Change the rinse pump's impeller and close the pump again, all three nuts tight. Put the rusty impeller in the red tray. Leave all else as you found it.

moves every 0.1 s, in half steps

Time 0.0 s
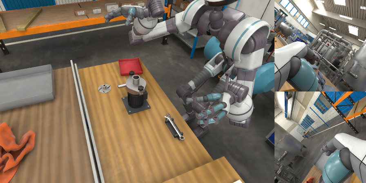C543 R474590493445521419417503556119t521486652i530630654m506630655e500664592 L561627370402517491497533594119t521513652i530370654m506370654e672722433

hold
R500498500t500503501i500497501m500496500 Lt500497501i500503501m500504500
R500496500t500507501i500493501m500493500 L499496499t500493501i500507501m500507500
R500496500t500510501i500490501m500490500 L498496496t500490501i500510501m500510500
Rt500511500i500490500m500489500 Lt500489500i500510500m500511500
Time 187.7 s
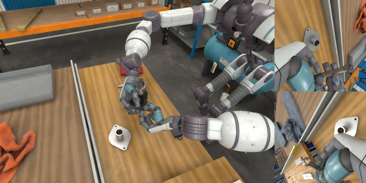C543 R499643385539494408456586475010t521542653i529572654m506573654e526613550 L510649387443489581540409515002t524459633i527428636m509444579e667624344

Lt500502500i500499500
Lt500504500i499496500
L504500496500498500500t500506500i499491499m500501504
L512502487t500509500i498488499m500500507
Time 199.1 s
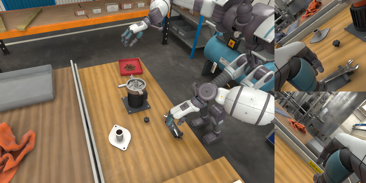C543 R487639523455589490425456451027t521534653i529581654m505582655e567597651 L555689395498600499594502533027t522466653i530419655m506418654e678619342

L499516501500502500500t500497500i500502500m500501500e497500500
L497530500500504500500t500493498i500505499m500502499e493502502
L497534500t499500500i500501500m499500500
L500530500t499499500i500501500m499501500
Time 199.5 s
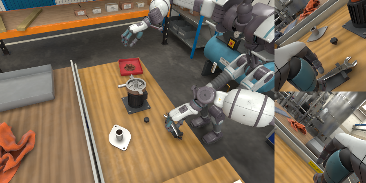C543 R487639523455589490425456451027t521534653i529581654m505582655e567597651 L554695395498600499595502531021t521462653i530422654m506420654e677620343

L500518500t500498501i500503501m500504501
L500508500i500504500
Lt500495500i500505500m500505500
Lt500495500i500506500m500506500
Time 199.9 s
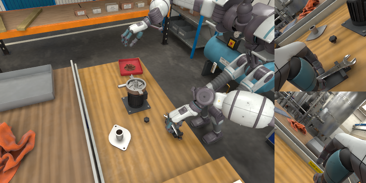C543 R487639523455589490425456451027t521534653i529581654m505582655e567597651 L554696395498600499595502531015t522460653i530425655m506424655e677621343

Lt500498500m500506500
Li500502499m500501499
Lt501492497i500504498m500501498
Lt501484495i500508497m500502498
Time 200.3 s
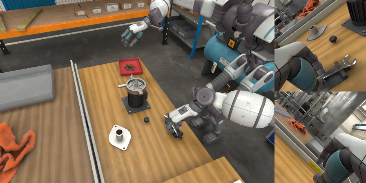C543 R487639523455589490425456451027t521534653i529581654m505582655e567597651 L554696395498600499595502531012t522458653i530427655m506426654e677621343

Lt502481494i499511496m500505498
hold
L500494500i499512496m500506498
L499474499
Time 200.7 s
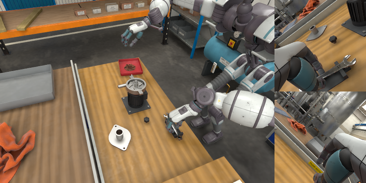C543 R487639523455589490425456451027t521534653i529581654m505582655e567597651 L555696395498600499595502531010t521457653i529427655m505427654e677621343

L493450502500502500500
L474434508500510500500
L451430518500518500500
L428426524500526500500e442480502
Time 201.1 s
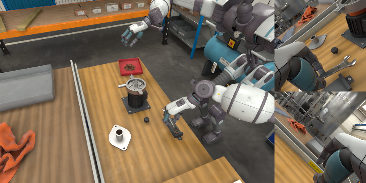C543 R488639523455589490425456451027t521534653i529581654m505582655e567597651 L548682398498600499597502523010t521457653i529427655m505427654e673618342

L415426529499530499500e425478505
L410426532497532500500e420480508
L410426532499534501500e419480513
L411424530500534503500e422478515
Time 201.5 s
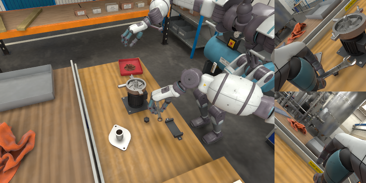C543 R487639523455589490425456451027t521534653i529581654m505582655e567597651 L529667404498600498600502499010t521457653i529427655m505427654e657614344

L411424530500532503500
L410428532499532501500
L405434533499532501500
L397452537499534501500
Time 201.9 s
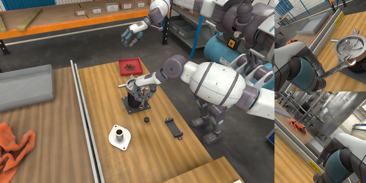C543 R487639523455589490425456451027t521534653i529581654m505582655e567597651 L509652411497600498597503475010t521457653i529427655m505427654e638610349

L394470537499534501500e399490546
L401490535499530501500e409496547
L416504527500524503500e426504544
L450524517500514503500
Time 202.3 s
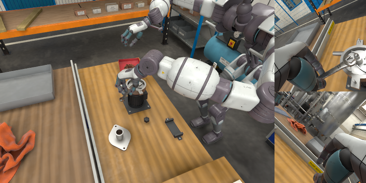C543 R487639523455589490425456451027t521534653i529581654m505582655e567597651 L491650417496600498590503457010t521457653i529427655m505427654e619609359

L482536505
L499528499
hold
Lt501483494m501505498
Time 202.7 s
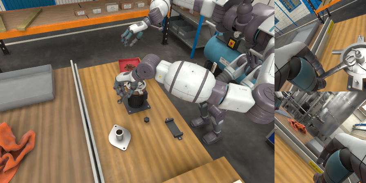C543 R487639523455589490425456451027t521534653i529581654m505582655e567597651 L488655418495600498589503455010t521457653i529427655m505427654e617611361

L501502501
hold
hold
hold
hold
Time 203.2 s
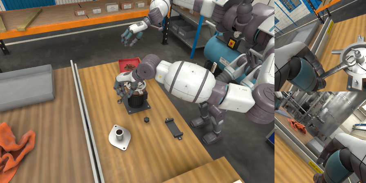C543 R487639523455589490425456451027t521534653i529581654m505582655e567597651 L488656418495600498589503455010t521457653i529427655m506427654e617612361

hold
L501500501504502501500
L504502501509504502500
L506502503509502502500
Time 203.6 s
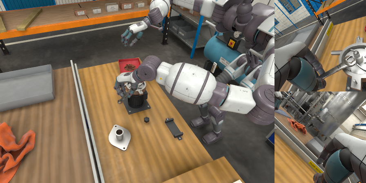C543 R487639523455589490425456451027t521534653i529581654m505582655e567597651 L489656418494600501588506454010t521457653i529427655m506427654e618613360

L507500507504498501500
L506498508
L505498510
L496498510500506500500
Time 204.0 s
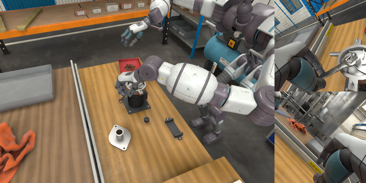C543 R487639523455589490425456451027t521534653i529581654m505582655e567597651 L490656420494600502589507454010t521457653i529427655m506427654e619614360

L486500509500512500500
L477500514501524499500
L471500520501532499500
L473500524500534500500e458504532
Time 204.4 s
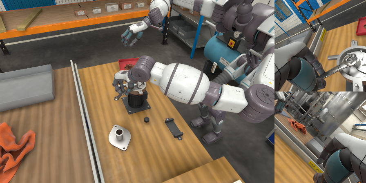C543 R487639523455589490425456451027t521534653i529581654m505582655e567597651 L485656423495600504579507439010t521457653i529427655m506427654e613615364

L480500522500528500500
L489496515500516500500
L496500504500506500500
hold
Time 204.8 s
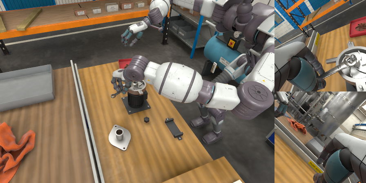C543 R487639523455589490425456451027t521534653i529581654m505582655e567597651 L483656426495600504572507431010t521457653i529427655m506427654e608615368

L501500499
hold
L503498505500502500500
L503500511500506500500
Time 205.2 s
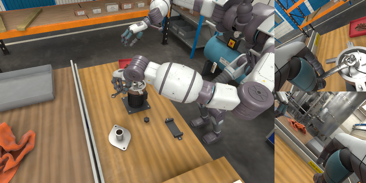C543 R487639523455589490425456451027t521534653i529581654m505582655e567597651 L483656426495600504571507430010t521457653i529427655m506427654e608616368

L494500519500518500500
L484500521500528500500
L485500516500522500500
hold
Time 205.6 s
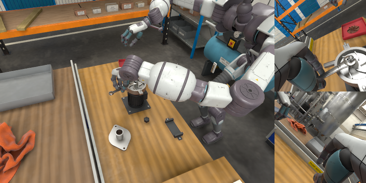C543 R487639523455589490425456451027t521534653i529581654m505582655e567597651 L481656430495600505561507421010t521457653i529427655m506427654e603617373

hold
hold
hold
L491500510500514500500
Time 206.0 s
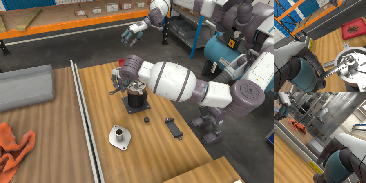C543 R487639523455589490425456451027t521534653i529581654m505582655e567597651 L481656430495600505560507420010t521457653i529427655m506427654e603617373

L484500521500528500500
L483500528500534500500
L484498526500530500500e458492540
L492498517500520500500
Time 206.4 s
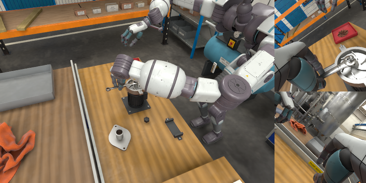C543 R487639523455589490425456451027t521534653i529581654m505582655e567597651 L478656435496600506540507409010t521457653i529427655m506427654e595617381

hold
hold
hold
L494500513499514499500
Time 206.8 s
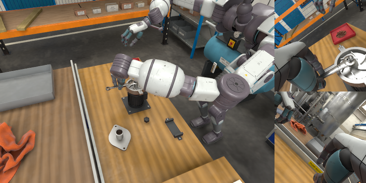C543 R487639523455589490425456451027t521534653i529581654m505582655e567598651 L478656435496600506538507408010t521457653i529427655m506427654e594617382

L489500525499528499500
L491498525500524500500
hold
hold
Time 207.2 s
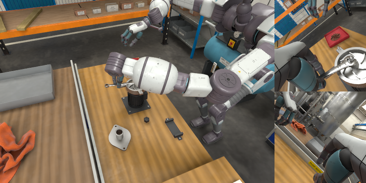C543 R487639523455589490425456451027t521534653i529581654m505582655e567598651 L476656439497600506526507404010t521457653i529427655m506427654e589616388

hold
hold
hold
L499500501
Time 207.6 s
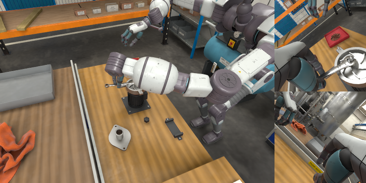C543 R487639523455589490425456451027t521534653i529581654m505582655e567598651 L476656439497600506526507404010t521457653i529427655m506427654e589616388

L497500500
hold
hold
hold
L497498516500516500500
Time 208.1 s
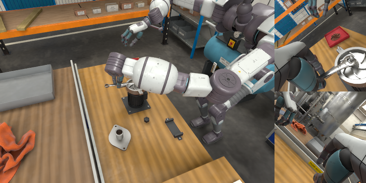C543 R487639523455589490425456451027t521534653i529581654m505582655e567598651 L476656439497600506526507404010t521457653i529427655m506427654e588616388

L493498526500528500500
L494500524499522499500
hold
L500498500500502500500
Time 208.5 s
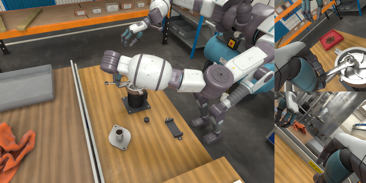C543 R487639523455589490425456451027t521534653i529581654m505582655e567598651 L475656442498600506513506401010t521458653i529428655m506427654e584615395

hold
hold
L497500516500516500500
L497498527500528500500
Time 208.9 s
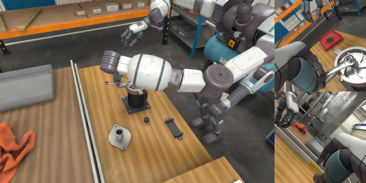C543 R487639523455589490425456451027t521534653i529581654m505582655e567598651 L475656443498600506508507401010t521458653i529428655m506427654e582615397

L497498524501522499500
hold
hold
hold
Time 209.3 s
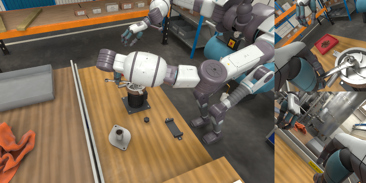C543 R487639523455589490425456451027t521534653i529581654m505582655e567598651 L475656446499600507499507400010t521458653i529428655m506427654e579614402

L499500516500516500500e484486526
L500500527500528500500
L501498525499524499500
L501498511
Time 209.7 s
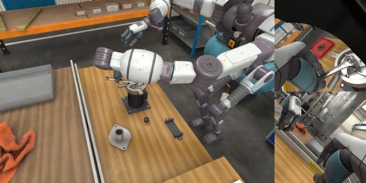C543 R487639523455589490425456451027t521534653i529581654m505582655e567597651 L475656449501600507485507401010t521458653i529428655m506427654e575612408

hold
hold
L501500514500514500500
L503500527500528500500
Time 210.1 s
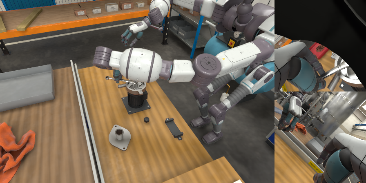C543 R487639522455589490425456451027t521534653i529581654m505582655e567598651 L475656449501600507484507402010t521458653i529428655m506427654e574611411

L504498525500524500500
L502498513
hold
hold
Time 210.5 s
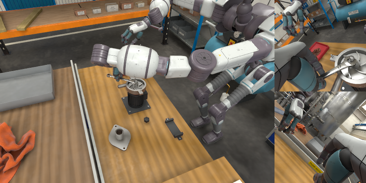C543 R487639523455589490425456451027t521534653i529581654m505582655e567597651 L476656453501600507471507405010t521458653i529428655m506427654e572610416

L499500499500496500500
L497500497500494500500
L494500497
L493500499500498500500
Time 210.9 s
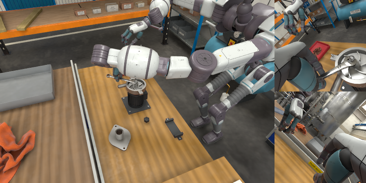C543 R487639523455589490425456451027t521534653i529581654m505582655e567597651 L475656452501600507474507404010t521458653i529428655m506427654e572610415

Lt501483495i500512495m500504498
hold
hold
hold
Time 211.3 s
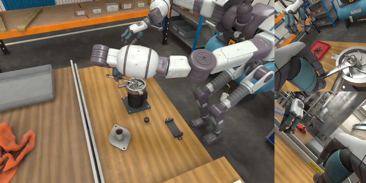C543 R487639523455589490425456451027t521534653i529581654m505582655e567597651 L475656452501600506474507404010t521458653i530428654m506427654e572610416

hold
hold
L501498499
hold
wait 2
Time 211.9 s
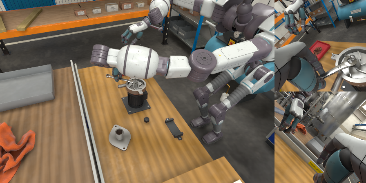C543 R487639523455589490425456451027t521534653i529581654m505582655e567597651 L475656452501600507474507404010t521458653i530428654m506427654e572610416

L494498500
L489498501
L480498501
L475498501
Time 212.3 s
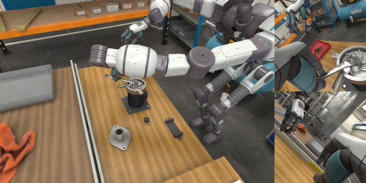C543 R487639523455589490425456451027t521534653i529581654m505582655e567597651 L473656452501600507474507404010t521458653i530428654m506427654e570608421

L483496501
hold
hold
hold
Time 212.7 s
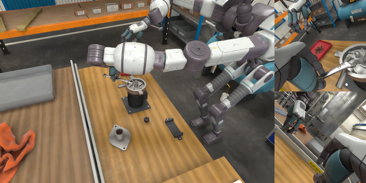C543 R487639523455589490425456451027t521534653i529581654m505582655e567597651 L470655452501600507474507404010t521458653i530428654m506427654e568606427

hold
L496500483500482500500
L495498461500462500500
L501498436500448500500e557532371
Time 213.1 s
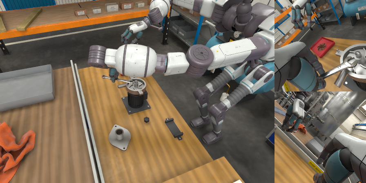C543 R487639523455589490425456451027t521534653i529581654m505582655e567598651 L470655450501600506482506402010t521458653i530428654m506427654e571608418

L506498430501438501500e569528358
L516498426501430501500e590530349
L526500426504426501500e603530353
L536498427503424503500e612522361
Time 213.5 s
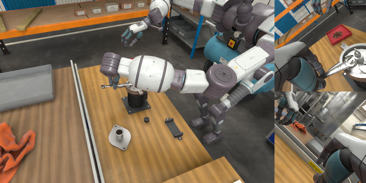C543 R487639523455589490425456451027t521534653i529581654m505582655e567597651 L472655436498600505527505404010t521458653i530428654m506427654e588614389

L546498431503426503500e612508375
L554496441503430503500
L554496452503434503500
L551498465503442503500
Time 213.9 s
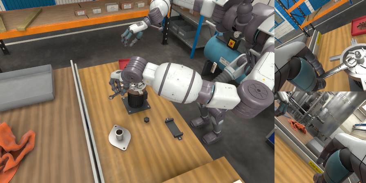C543 R487639523455589490425456451027t521534653i529581654m505582655e567597651 L482655421494600504576507435010t521458653i530428654m506427654e610614366

L541498475501454501500
L525498487503474500500
hold
hold
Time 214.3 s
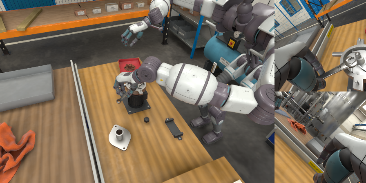C543 R488639523455589490425456451027t521534653i529581654m505582655e567597651 L488655418492600503588508453010t521458653i530428654m506427654e618612360

hold
L501504501497496497500e497490500
L504506504497492495500e497484500
L506504508498492496500t503483495m500504499
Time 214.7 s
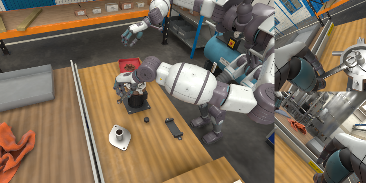C543 R487639523455589490425456451027t521534653i529581654m505582655e567597651 L488656418494600502589506455010t521458653i530428654m506427654e618611360

L506500508499494499500
L506500505
L505500507
L498500509501506499500
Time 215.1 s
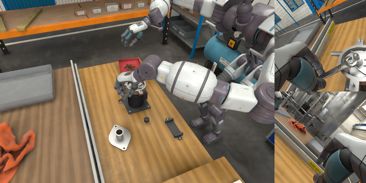C543 R487639523455589490425456451027t521534653i529581654m505582655e567597651 L490656420495600501591505458010t521458653i530428654m506426655e618610360

L488500511501512499500
L475498515500524500500
L471500520500532500500
L474500523500534500500
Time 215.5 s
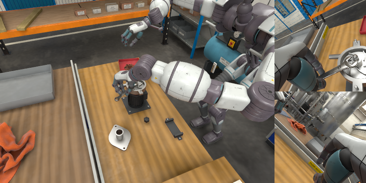C543 R487639523455589490425456451027t521534653i529581654m505582655e567597651 L486656422495600502585505447010t521458653i530428654m506426655e613612364

L480500522500528500500
L489498515501516501500
hold
L500498497500500500500
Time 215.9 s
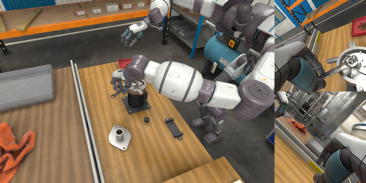C543 R487639523455589490425456451027t521534653i529581654m505582655e567597651 L483656426496600503574506433010t521458653i530428654m506426655e608614368

L499498499
hold
hold
hold
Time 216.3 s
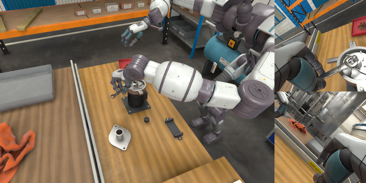C543 R487639523455589490425456451027t521534653i529581654m505582655e567597651 L482656426496600503574505433010t521458653i530428654m506426655e608613368

L503500505500502500500
L505502512500506500500
L497502519500516500500
L486500522500526500500e467502527
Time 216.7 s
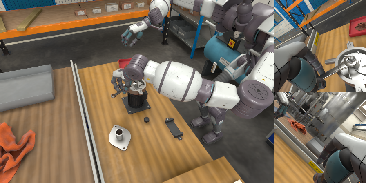C543 R487639523455589490425456451027t521534653i529581654m505582655e567597651 L483656428496600503571505430010t521458653i530428654m506427655e607614369

L480500525500532500500e455500538
L482498526500532500500e457502539
L488498522501522499500e472502528
Li500511496
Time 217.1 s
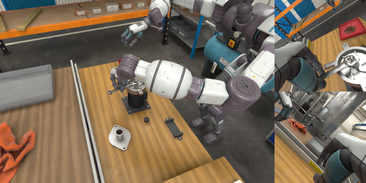C543 R487639523455589490425456451027t521534653i529581654m505582655e567597651 L479656432497600504555505417010t521458653i530429654m506427654e599615376

hold
hold
L495498514500514500500
L490498523500524500500
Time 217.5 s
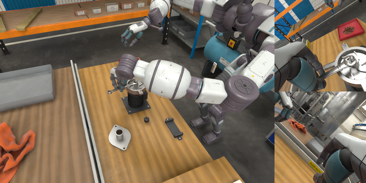C543 R487639522455589490425456451027t521534653i529581654m505582655e567597651 L479656432497600504554505416010t521458653i530428654m506427654e598615377

L490500523500520500500
hold
hold
hold
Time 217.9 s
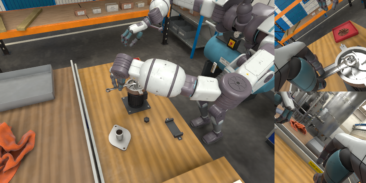C543 R487639523455589490425456451027t521534653i529581654m505582655e567597651 L478657434498600504544505411010t521458653i530429654m506427654e595615381

L495498517501514501500
L492498527500526500500
L491500525500520500500
L497498516t503481494i500510497
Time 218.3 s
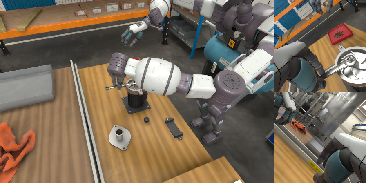C543 R487639523455589490425456451027t521534653i529581654m505582655e567597651 L476657437498600505534505406010t521459653i530429654m506428654e591615385

hold
hold
L497500519501514499500
L494500527501526499500
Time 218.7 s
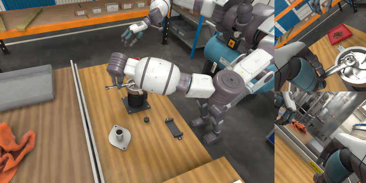C543 R487639522455589490425456451027t521534653i529581654m505582655e567597651 L476656437498600505530505405010t521459653i530429654m506428654e589615387

L494498527500522500500
hold
hold
hold
